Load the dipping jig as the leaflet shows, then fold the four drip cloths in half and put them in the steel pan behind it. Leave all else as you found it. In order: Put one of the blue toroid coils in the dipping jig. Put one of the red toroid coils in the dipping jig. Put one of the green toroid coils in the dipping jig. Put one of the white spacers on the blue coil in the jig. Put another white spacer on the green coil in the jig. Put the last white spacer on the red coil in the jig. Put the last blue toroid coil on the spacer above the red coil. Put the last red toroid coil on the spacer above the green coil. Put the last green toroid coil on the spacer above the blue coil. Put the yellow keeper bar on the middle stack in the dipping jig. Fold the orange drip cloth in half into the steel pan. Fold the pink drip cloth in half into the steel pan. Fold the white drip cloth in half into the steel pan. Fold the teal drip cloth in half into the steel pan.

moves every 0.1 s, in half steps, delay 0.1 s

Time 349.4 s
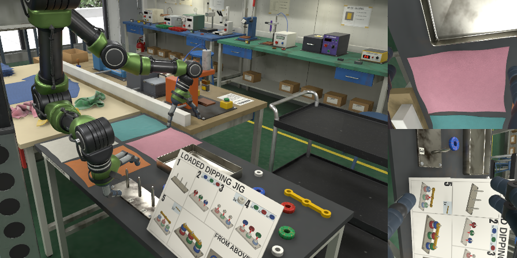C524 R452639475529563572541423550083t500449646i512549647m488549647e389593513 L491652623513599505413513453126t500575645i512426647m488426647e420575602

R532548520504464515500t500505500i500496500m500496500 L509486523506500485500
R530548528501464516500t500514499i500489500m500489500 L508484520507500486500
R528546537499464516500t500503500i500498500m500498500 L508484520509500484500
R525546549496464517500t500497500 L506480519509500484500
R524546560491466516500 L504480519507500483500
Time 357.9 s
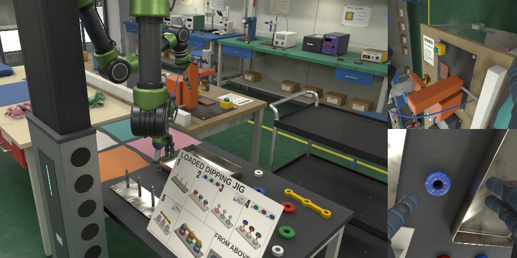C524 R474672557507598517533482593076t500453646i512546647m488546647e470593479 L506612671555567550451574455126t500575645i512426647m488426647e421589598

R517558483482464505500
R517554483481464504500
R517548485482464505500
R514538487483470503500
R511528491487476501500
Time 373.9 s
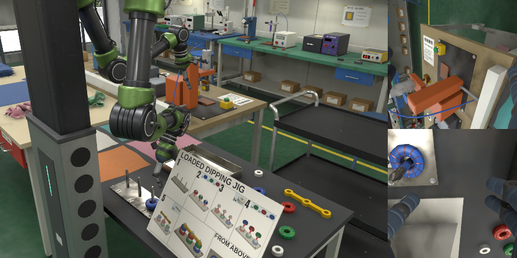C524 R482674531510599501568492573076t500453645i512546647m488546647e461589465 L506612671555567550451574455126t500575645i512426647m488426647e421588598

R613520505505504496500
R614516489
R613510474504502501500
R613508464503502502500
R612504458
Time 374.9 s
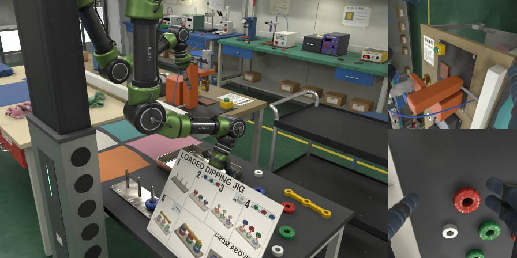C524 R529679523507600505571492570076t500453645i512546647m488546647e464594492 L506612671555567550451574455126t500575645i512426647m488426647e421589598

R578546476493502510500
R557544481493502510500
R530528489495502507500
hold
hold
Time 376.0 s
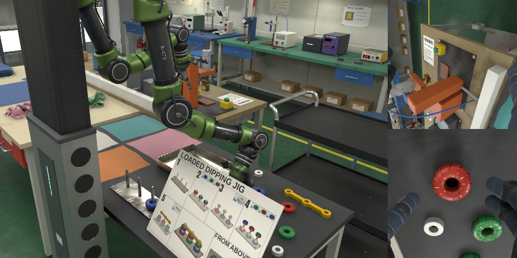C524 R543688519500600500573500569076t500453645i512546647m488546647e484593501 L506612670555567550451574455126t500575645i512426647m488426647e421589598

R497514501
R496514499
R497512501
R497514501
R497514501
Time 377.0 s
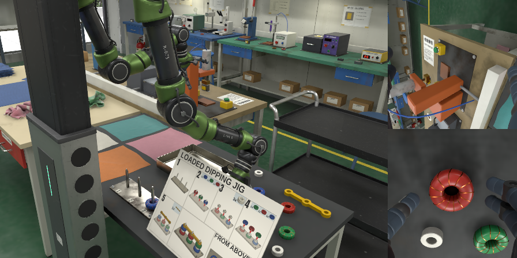C524 R542694519500600500573500568076t500453645i512546647m488546647e487593503 L506612671555567550451574455126t500575645i512426647m488426647e421589598

hold
hold
R498500499
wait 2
Rt500505500i500495500m500495500
hold
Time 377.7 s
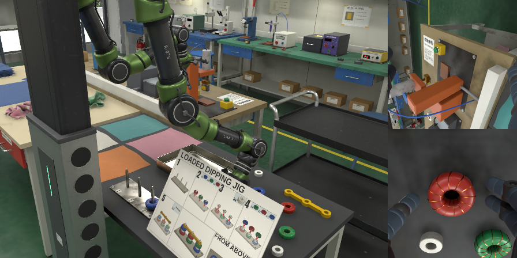C524 R542696519500600500573500568076t500453645i512546647m488546647e489592503 L506612670555567550451574455126t500575645i512426647m488426647e421589598

Rt500505500i500495500
Rt500505500i500495500m500495500
Rt500505500i500495500m500495500
Rt500505500i500495500m500495500
Rt500505500i500495500m500495500
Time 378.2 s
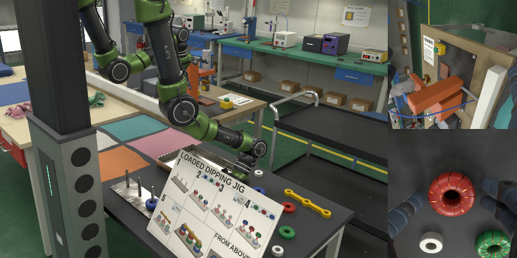C524 R542696519500600500573500568062t500460645i512539647m488539647e489592503 L506612670555567550451574455126t500575645i512426647m488426647e421589598

Rt500505500i500495500m500495500
Rt500505500i500495500m500495500
Rt500505500i500495500m500495500
Rt500499500i500495500m500495500
Rt500502500i500498500m500498500
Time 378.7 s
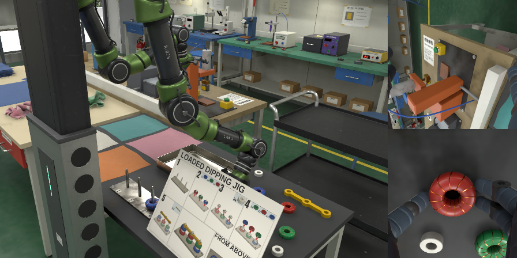C524 R542696519500600500573500568050t500466646i512533647m488532647e489592503 L506612670555567550451574455126t500575645i512426647m488426647e421589598

Rt500507499i500495499m500495499
Rt500514497i500492498m500493498
Rt500515497i500491498m500491498
Rt500515497i500489498m500490498
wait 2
R498480499
R494460501
R479436505503498495500
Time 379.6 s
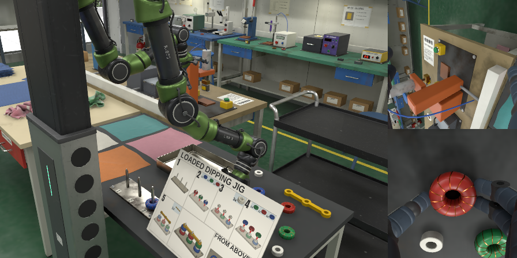C524 R542695519500600500573500568047t500468645i512532647m488531647e488592503 L506612671555567550451574455126t500575645i512426647m488426647e421589598

R458422512506496492500
R434420518508494488500
R416428522509494487500
R404444526508494488500
R399458530508496491500
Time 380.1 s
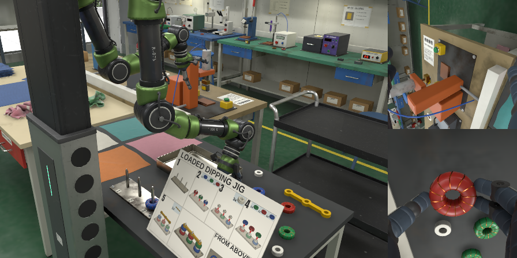C524 R532680523507600504571492570047t500468645i512532647m488531647e471594496 L506612670555567550451574455126t500575645i512426647m488426647e421589598

R396476535506496495500
R393490535504496498500
R392500537
R392502537
R392500537501498503500
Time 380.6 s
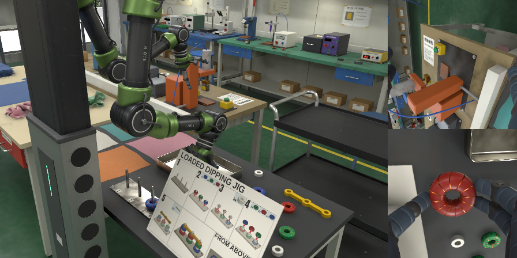C524 R510676530510599507568488572047t500468645i512532647m488531647e457592484 L506612671555567550451574455126t500575645i512426647m488426647e421589598

R392496537499496504500
R392490537498496506500
R391486534498494506500
R392484533498494506500
R392482533497494508500
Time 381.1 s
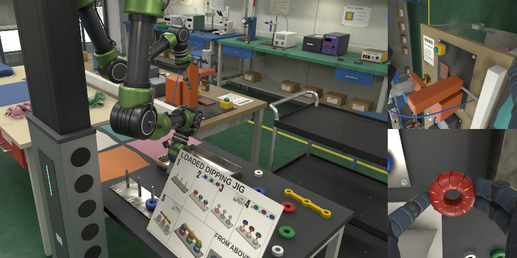C524 R488675538508599506567490574047t500468645i512532647m488531647e459591474 L506612671555567550451574455126t500575645i512426647m488426647e421589598

R392482533497494508500
R391482531495494507500
R390482533495494507500
R388484535495494507500
R388486535495496507500
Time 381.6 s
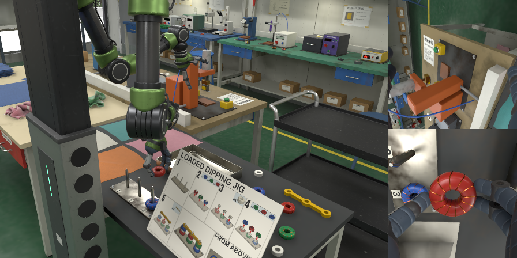C524 R466671544504600504564495577047t500468645i512532647m488531647e469591472 L506612671555567550451574455126t500575645i512426647m488426647e421589598

R390490533495496507500
R390494533497496505500
R391496534497494505500
R406498527
R425500524498496503500
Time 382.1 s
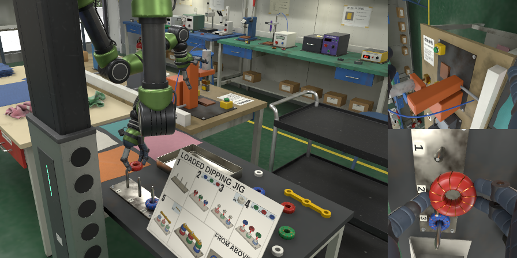C524 R444670551501600501561499579047t500468645i512532647m488531647e474593482 L506612671555567550451574455126t500575645i512426647m488426647e421589598

R454500514
hold
hold
hold
hold
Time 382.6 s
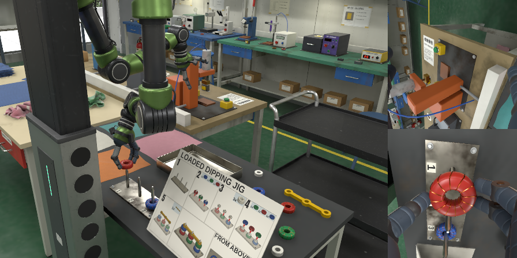C524 R436670554500600500560500580047t500468645i512532647m488531647e473594488 L506612671555567550451574455126t500575645i512426647m488426647e421589598

R498502499
R499506497
R499510497502500501500
R501512498
R501514498
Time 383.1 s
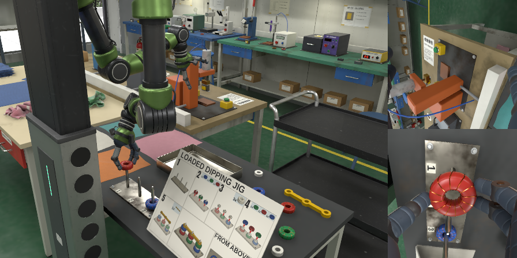C524 R436671553500600500560500580047t500468645i512532647m488531647e473594488 L506612671555567550451574455126t500575645i512426647m488426647e421589598

R499514497
R498514499
R498514499
R498514499
R498512499
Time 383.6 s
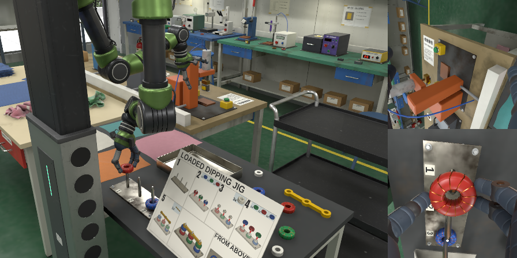C524 R436674553500600500560500580047t500468645i512532647m488531647e473594489 L506612671555567550451574455126t500575645i512426647m488426647e421589598

R498512499
R499514497
R499514497
R499514497
R498512499
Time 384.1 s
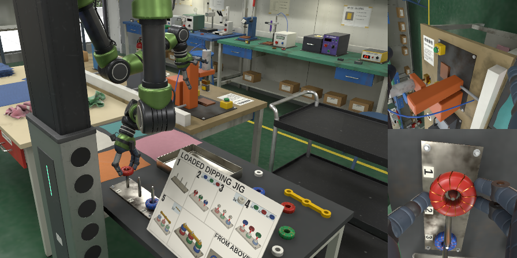C524 R436677553500600500560500580047t500468645i512532647m488531647e473594490 L506612671555567550451574455126t500575645i512426647m488426647e421589598

R498512499
R498512499
R499514497
R499514497
R498514499
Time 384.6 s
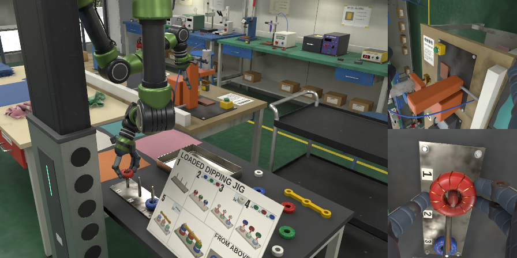C524 R436680553500600500560500580047t500468645i512532647m488531647e473594491 L506612671555567550451574455126t500575645i512426647m488426647e421589598

R498514499
R499514497
R501514498
R500512500
R498514499
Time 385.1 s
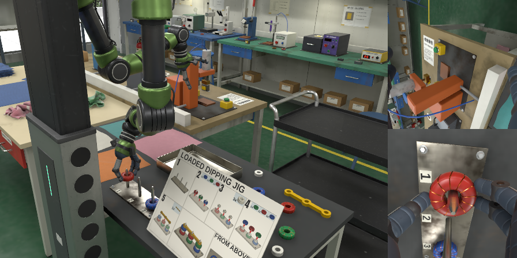C524 R436684553500600500560500580047t500468645i512532647m488531647e472594492 L506612671555567550451574455126t500575645i512426647m488426647e421589598

R498512499
R498514499
R499514497
R498514499
R499514497
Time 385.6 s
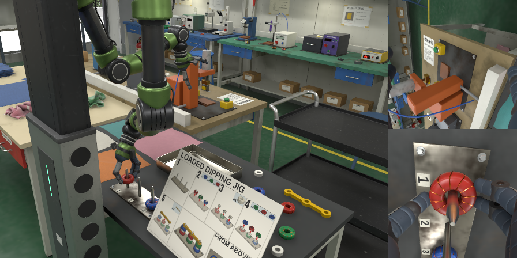C524 R436687553500600500560500580047t500468645i512532647m488531647e472594493 L506612671555567550451574455126t500575645i512426647m488426647e421589598

R499512497
R499512497
R498512499
R498514499
R500514500
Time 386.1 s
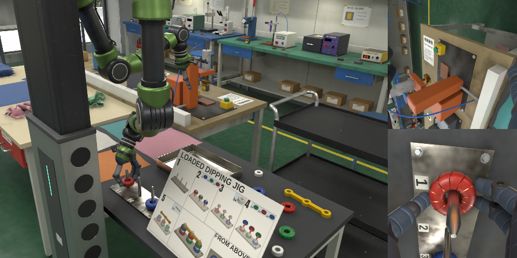C524 R436690553500600500560500580047t500468645i512532647m488531647e471594494 L506612671555567550451574455126t500575645i512426647m488426647e421589598

R500514500
R500512500
R498510499
R499510497
R499510497
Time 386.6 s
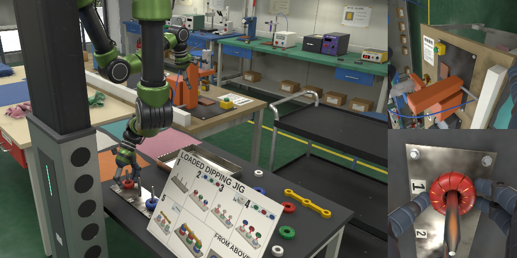C524 R436693554500600500560500580047t500468645i512532647m488531647e471594496 L506612671555567550451574455126t500575645i512426647m488426647e421589598

R499510497
hold
R499498497
hold
hold
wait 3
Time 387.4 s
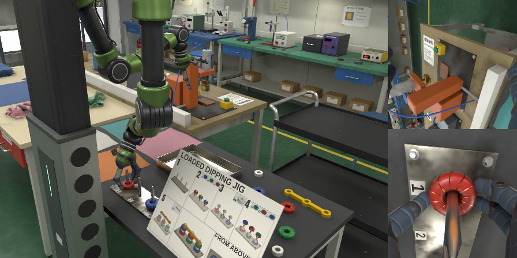C524 R436693554500600500560500580047t500468645i512532647m488531647e471594496 L506612671555567550451574455126t500575645i512426647m488426647e421589598

Rt500509498i500491498m500493499
Rt500503500i500497500m500498500
Rt500499500i500501500m500501500
Rt500498500i500502500m500502500
Rt500497500i500504500m500503500
Rt500496500i500504500m500505500
Rt500488500i500512500m500513500
hold
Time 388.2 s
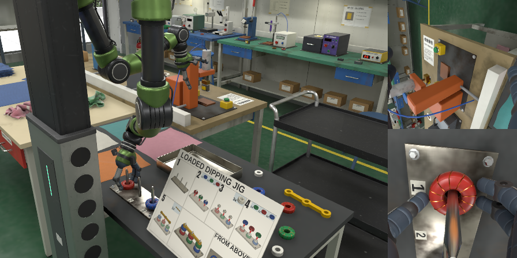C524 R436693553500600500560500580057t500463645i512537647m488536647e471594496 L506612671555567550451574455126t500575645i512426647m488426647e421589598

hold
hold
hold
hold
R499480497
R499456497
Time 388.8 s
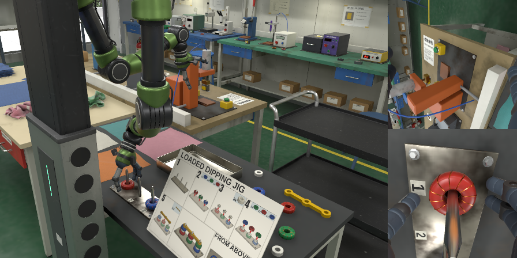C524 R436693553500600500560500580076t500453645i512546647m488546647e471594496 L506612671555567550451574455126t500575645i512426647m488426647e421589598

R498422499
R501402498
R516398494
R536410486500498500500
R568438476501496498500
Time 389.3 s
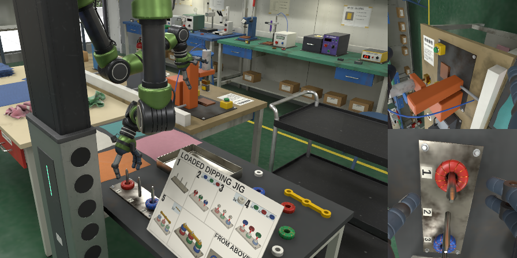C524 R438677553499600501560500580076t500453645i512546647m488546647e473594490 L506612671555567550451574455126t500575645i512426647m488426647e421589598

R594464470504496498500
R612486465508496496500
R617498461508494496500
R617508461509494494500
R617512461509494494500
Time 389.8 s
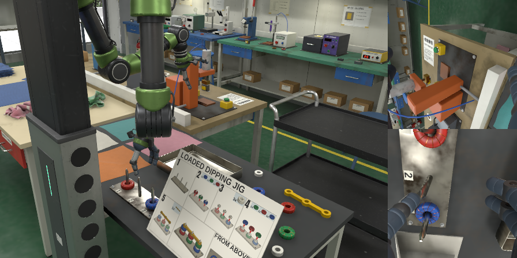C524 R458671547500600504557496582076t500453645i512546647m488546647e473592477 L506612671555567550451574455126t500575645i512426647m488426647e421589598

R617516461508494491500
R617518461506492492500
R617520461504490491500
R617518461503490492500
R618516463500490493500
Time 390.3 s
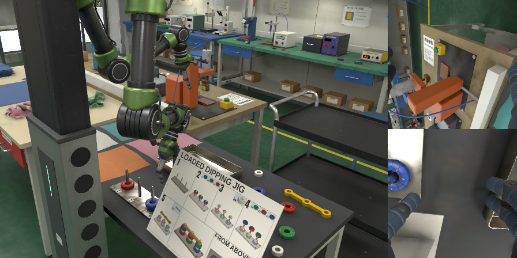C524 R482674540504599510552490585076t500453645i512546647m488546647e464591471 L506612671555567550451574455126t500575645i512426647m488426647e421589598

R618514463497492493500
R617512464495492497500
R617510464494492498500
R617506461493490500500
R618504460493490500500
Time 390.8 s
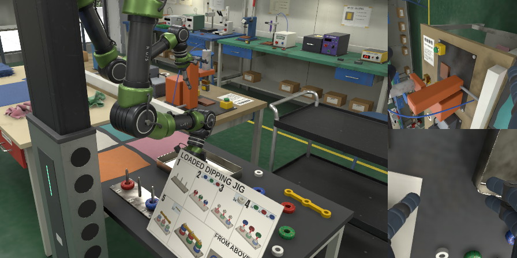C524 R506677533504600509547490588076t500453645i512546647m488546647e458592480 L506612671555567550451574455126t500575645i512426647m488426647e421589598

R619500458493492500500
R618498455492492502500
R618496455492492502500
R618496455493490503500
R619498458494490501500
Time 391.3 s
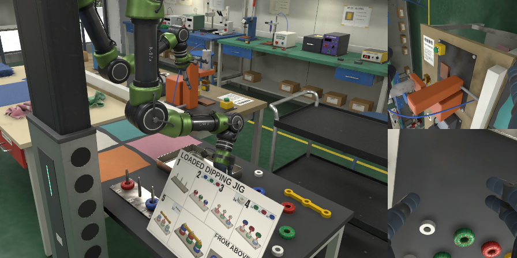C524 R530677524502600504542495591076t500453645i512546647m488546647e466594492 L506612671555567550451574455126t500575645i512426647m488426647e421589598

R619502458496490502500
R618510460494490501500
R615520460494490501500
R611536462496488499500
R603546464496488499500
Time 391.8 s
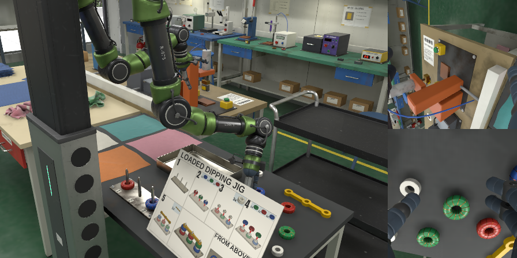C524 R555679516500600501535499594076t500453645i512546647m488546647e483593501 L506612671555567550451574455126t500575645i512426647m488426647e421589598

R581550471498490499500
R556544478498492499500
R529528486
hold
hold
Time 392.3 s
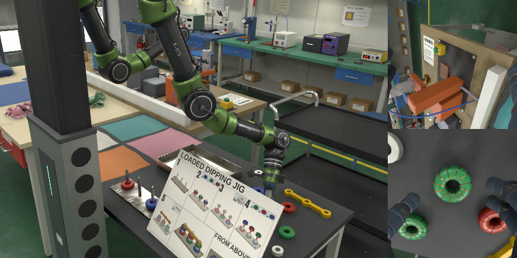C524 R569688511500600500529500596076t500453645i512546647m488546647e502588505 L507612670555567550451574455126t500575645i512426647m488426647e421589598

hold
hold
hold
R500502500
R500506500
R499510502
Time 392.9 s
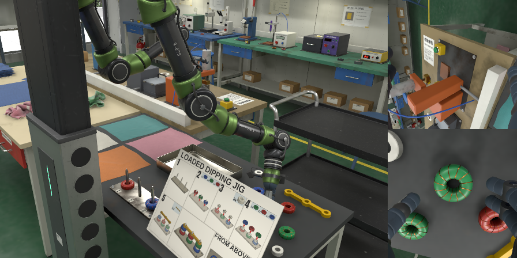C524 R569688511500600500529500596076t500453645i512546647m488546647e503588505 L506612670555567550451574455126t500575645i512426647m488426647e421589598

R497512501
R497514501
R497514501
R497514501
R497512501
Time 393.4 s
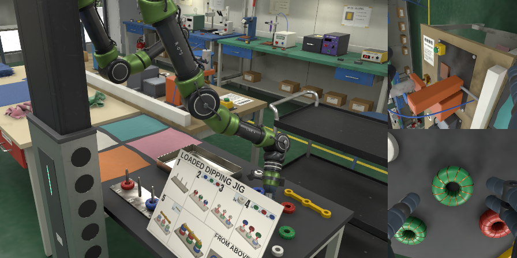C524 R569691511500600500529500596076t500453645i512546647m488546647e505587506 L506612670555567550451574455126t500575645i512426647m488426647e421589598

R500512500
R498512499
R498514499
R497514501
R497510501
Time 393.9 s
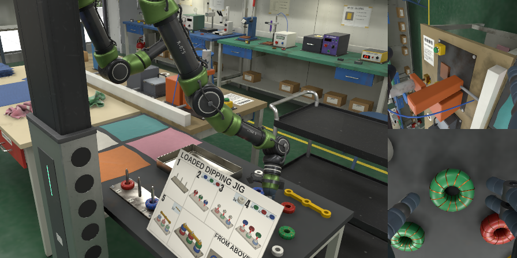C524 R569694511500600500529500596076t500453645i512546647m488546647e508586507 L506612670555567550451574455126t500575645i512426647m488426647e421589598

R497506501
hold
hold
hold
hold
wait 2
